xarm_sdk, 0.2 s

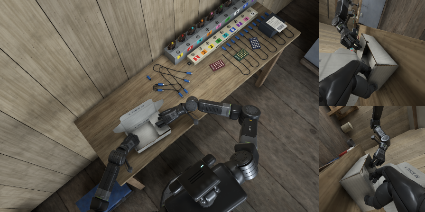R 482 -81 66, 40 39 -83, -16 92 36, 45, tips 14 17 124, 23 78 125, 6 77 125, -10 41 66, -21 39 59. L 497 127 45, 56 0 -83, -1 100 -1, 3, tips 16 -34 124, 26 -51 124, 7 -52 124, -10 -43 56, -22 -42 51. Base. Camera 9 97 1484, 37 -14 -92, -54 -84 -9
right.set_servo_cartesian([481.6, -81.0, 66.0, 156.7, 25.7, 179.3])
right.set_gripper_position(398)
right.move_thumb(14.5, 17.4, 124.2)
right.move_index(23.5, 78.0, 125.5)
right.move_middle(6.0, 76.6, 125.3)
right.move_ring(-9.8, 40.6, 65.9)
right.move_little(-21.3, 39.3, 59.2)
left.set_servo_cartesian([496.7, 127.0, 45.0, -179.5, 34.1, -179.0])
left.set_gripper_position(27)
left.move_thumb(15.6, -33.5, 123.8)
left.move_index(25.6, -51.4, 124.2)
left.move_middle(7.0, -51.8, 124.5)
left.move_ring(-10.0, -43.4, 55.6)
left.move_little(-22.0, -42.1, 50.8)
base.move(0.0, 0.0, 0.0)

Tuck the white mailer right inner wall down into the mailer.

right.set_servo_cartesian([485.9, -78.3, 60.1, 167.7, 24.4, 179.4])
right.set_gripper_position(391)
right.move_thumb(14.6, 17.4, 124.2)
right.move_index(24.2, 76.9, 125.1)
right.move_ring(-9.8, 40.5, 65.5)
right.move_little(-20.8, 38.6, 58.6)
left.set_servo_cartesian([496.9, 126.9, 44.7, -179.5, 34.0, -178.9])
left.set_gripper_position(0)
left.move_thumb(21.3, -72.6, 103.8)
left.move_index(19.0, -35.5, 115.6)
left.move_middle(3.6, -31.8, 111.5)
left.move_ring(-10.1, -43.7, 55.4)
left.move_little(-21.3, -41.3, 50.8)
base.move(-0.2, -0.1, 0.0)
